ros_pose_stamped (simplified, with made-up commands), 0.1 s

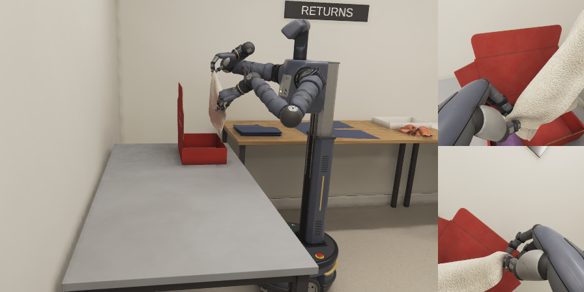R 485 -79 447, 46 4 -89, 88 8 46, 0, tips 19 52 121, 21 68 125, 3 44 124, -13 53 121, -27 55 109. L 469 67 286, 5 -57 -82, -100 2 -8, 1, tips 14 -35 125, 19 -52 126, 5 -50 126, -12 -47 122, -28 -88 110. Base. Camera 891 1976 586, -20 -95 -25, -98 20 3
right_pose: {position: {x: 0.4849, y: -0.0794, z: 0.4469}, orientation: {x: 0.654, y: 0.718, z: 0.176, w: 0.161}}
right_gripper: {position: 0.0000}
right_thumb: {thumb_x: 0.0194, thumb_y: 0.0521, thumb_z: 0.1208}
right_index: {index_x: 0.0213, index_y: 0.0676, index_z: 0.1247}
right_middle: {middle_x: 0.0031, middle_y: 0.0438, middle_z: 0.1241}
right_ring: {ring_x: -0.0128, ring_y: 0.0526, ring_z: 0.1211}
right_little: {little_x: -0.0272, little_y: 0.0546, little_z: 0.1095}
left_pose: {position: {x: 0.4693, y: 0.0671, z: 0.2864}, orientation: {x: 0.661, y: -0.688, z: 0.235, w: 0.187}}
left_gripper: {position: 0.0011}
left_thumb: {thumb_x: 0.0141, thumb_y: -0.0348, thumb_z: 0.1247}
left_index: {index_x: 0.0186, index_y: -0.0517, index_z: 0.1259}
left_middle: {middle_x: 0.0054, middle_y: -0.0502, middle_z: 0.1257}
left_ring: {ring_x: -0.0123, ring_y: -0.0467, ring_z: 0.1216}
left_little: {little_x: -0.0280, little_y: -0.0880, little_z: 0.1096}
base: {forward: 0.0000, left: 0.0000, turn_left: 0.000}

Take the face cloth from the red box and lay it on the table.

right_pose: {position: {x: 0.4779, y: -0.0927, z: 0.4330}, orientation: {x: 0.659, y: 0.717, z: 0.168, w: 0.156}}
right_thumb: {thumb_x: 0.0186, thumb_y: 0.0697, thumb_z: 0.1109}
right_index: {index_x: 0.0207, index_y: 0.0557, index_z: 0.1214}
right_middle: {middle_x: 0.0045, middle_y: 0.0398, middle_z: 0.1215}
right_ring: {ring_x: -0.0127, ring_y: 0.0533, ring_z: 0.1211}
right_little: {little_x: -0.0271, little_y: 0.0553, little_z: 0.1095}
left_pose: {position: {x: 0.4713, y: 0.0771, z: 0.2978}, orientation: {x: 0.669, y: -0.699, z: 0.210, w: 0.142}}
left_gripper: {position: 0.0000}
left_thumb: {thumb_x: 0.0189, thumb_y: -0.0654, thumb_z: 0.1110}
left_index: {index_x: 0.0196, index_y: -0.0335, index_z: 0.1180}
left_middle: {middle_x: 0.0051, middle_y: -0.0412, middle_z: 0.1208}
left_ring: {ring_x: -0.0123, ring_y: -0.0468, ring_z: 0.1217}
left_little: {little_x: -0.0280, little_y: -0.0890, little_z: 0.1096}
base: {forward: 0.0001, left: 0.0000, turn_left: 0.000}
